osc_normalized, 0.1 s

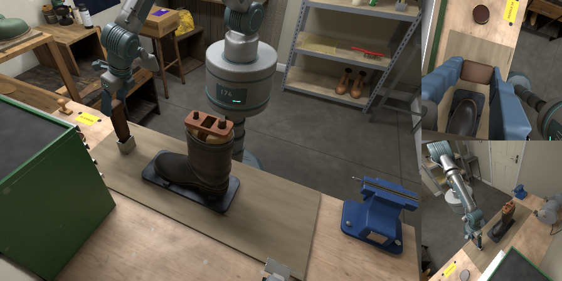R 549 -303 1103, -5 -33 -94, -99 14 0, 54. Base. Camera 1098 219 1627, -66 -22 -72, -33 94 1

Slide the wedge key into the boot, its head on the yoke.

[0.005, 0.035, 0.138, 0.000, 0.000, 0.000, 0.07, 0.000, 0.000, 0.000]
